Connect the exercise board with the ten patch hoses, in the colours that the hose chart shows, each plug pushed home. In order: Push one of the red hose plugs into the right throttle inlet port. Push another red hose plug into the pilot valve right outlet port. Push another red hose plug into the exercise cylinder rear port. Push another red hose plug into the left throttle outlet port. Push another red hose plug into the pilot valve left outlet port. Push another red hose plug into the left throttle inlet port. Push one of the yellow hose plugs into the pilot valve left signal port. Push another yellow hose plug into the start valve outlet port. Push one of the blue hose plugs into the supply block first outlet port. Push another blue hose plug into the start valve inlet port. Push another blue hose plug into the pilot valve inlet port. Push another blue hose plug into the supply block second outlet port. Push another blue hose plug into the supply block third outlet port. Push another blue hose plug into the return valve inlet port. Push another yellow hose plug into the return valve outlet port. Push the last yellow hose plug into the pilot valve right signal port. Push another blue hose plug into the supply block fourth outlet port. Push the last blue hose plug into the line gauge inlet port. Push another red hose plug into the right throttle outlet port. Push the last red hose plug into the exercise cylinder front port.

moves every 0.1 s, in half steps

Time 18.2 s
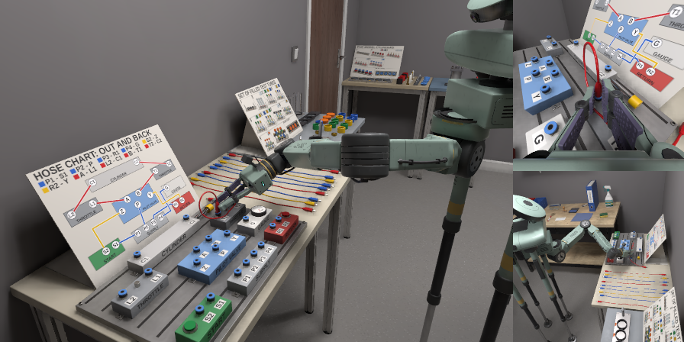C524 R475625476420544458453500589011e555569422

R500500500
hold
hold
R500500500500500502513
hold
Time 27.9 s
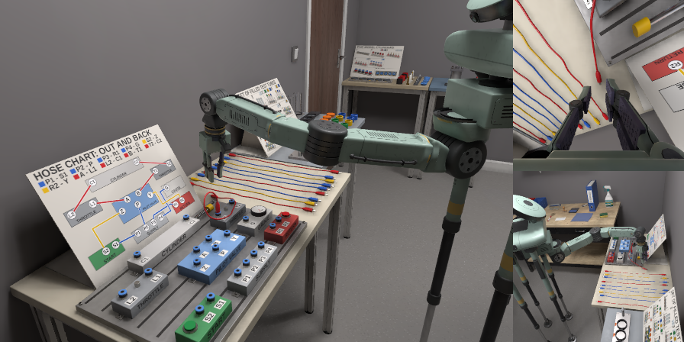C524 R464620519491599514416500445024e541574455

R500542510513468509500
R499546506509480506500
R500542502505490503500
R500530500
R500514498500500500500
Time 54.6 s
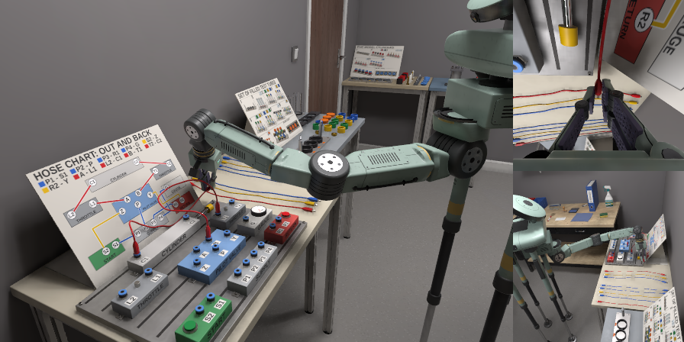C524 R460622509497592539407483533011e542592448

R486384436465514509500e496394532
R485390424458516514500e502394529
R483400411454516515500
R478420396451516519500
R475440381451518523500
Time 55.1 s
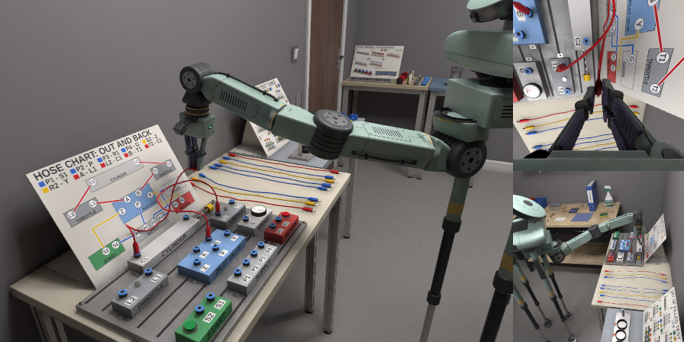C524 R456597486487599503415487552011e543568454

R474460366450518525500
R474474362450520527500e527476424
R474488364451520529500e534484409
R476498367453518531500e542496400
R474506362456518534500e547506395
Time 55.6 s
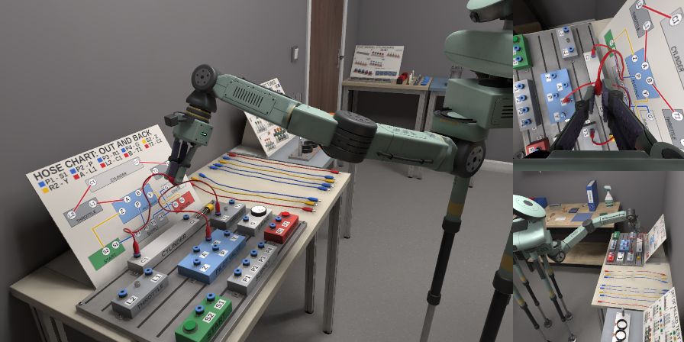C524 R449593451460585466428494570011e550563435

R474512364461518533500e553512398
R475520369465518532500e553520407
R475526371467516532500e556528413
R476540375469516531500e554538421
R477552381472514529500e550544433
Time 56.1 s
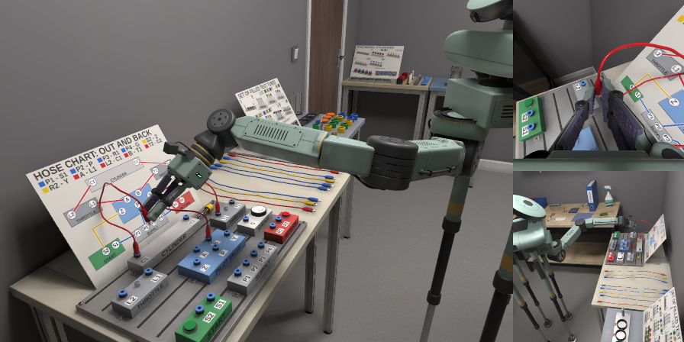C524 R443600417434558452441499581011e564569411

R478574398476512528500e542556445
R478588416481510525500
R476586434489508516500
R471570449
R469546461
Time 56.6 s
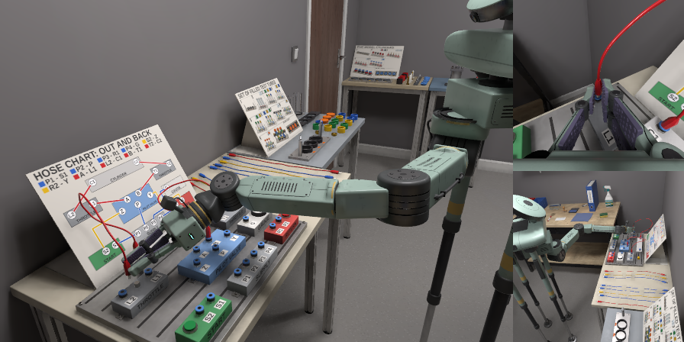C524 R437618399424542451446501584011e570583403

R472526476500500502500
R484510489
R493502496
hold
hold
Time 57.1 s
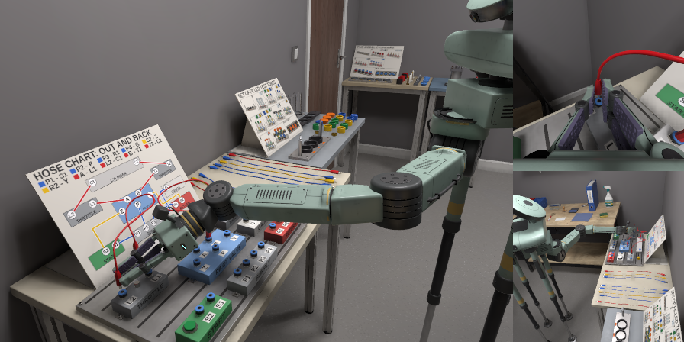C524 R433621396423541451446500584011e568586405

hold
hold
hold
hold
hold
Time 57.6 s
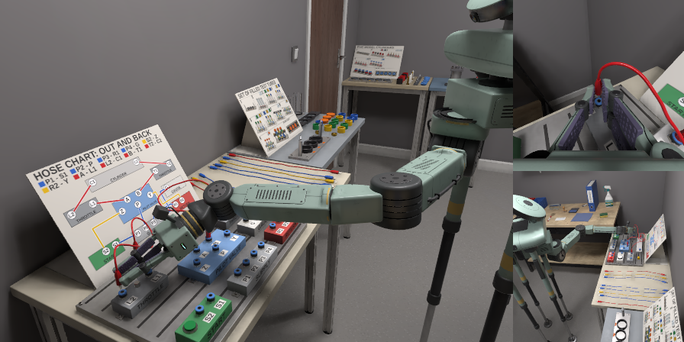C524 R433621396423541451446500584011e568586405

hold
hold
hold
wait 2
R503506505
R503514507502500498500
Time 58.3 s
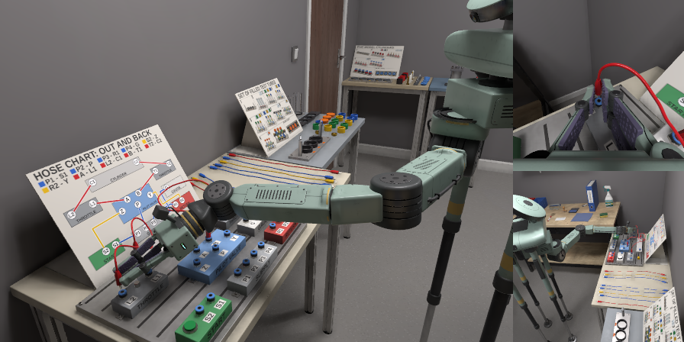C524 R433621396423541451446500584011e568586405

R500518502
R496516497
R498512498
R500510500
R500512500
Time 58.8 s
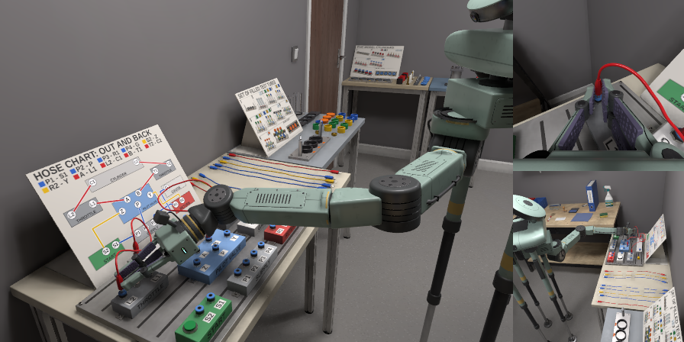C524 R433624397423542451446500584011e567588405

hold
R500508500500500498500
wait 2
R500512500501500496500
R500518500503500495500
R500524498504500493500
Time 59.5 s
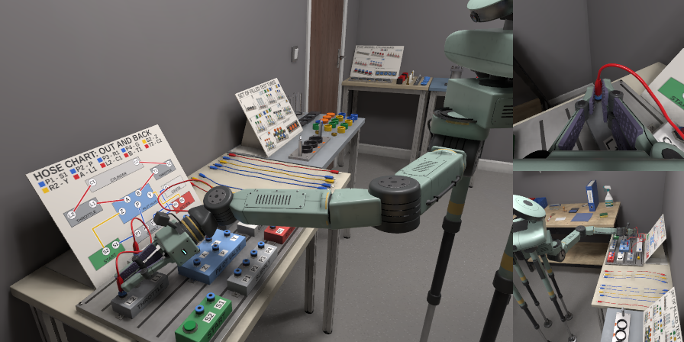C524 R433625397424542451446500584011e567588405

R500528498
R500530498501500496500
R500530498
R500528498505498493500
R498518498506498489500
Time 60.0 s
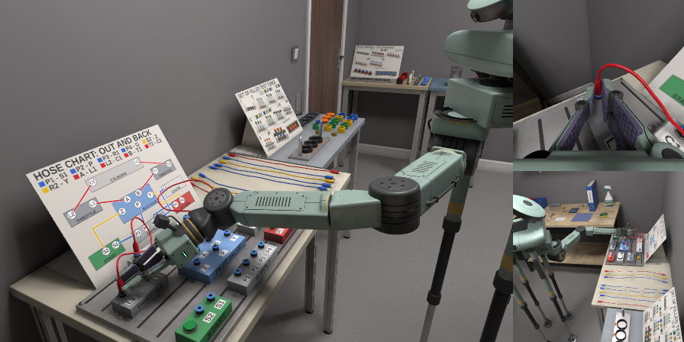C524 R433627397424543452446500584011e567589405

R500510500503500495500
R500502500497500504500
R500500500497500505500
hold
hold
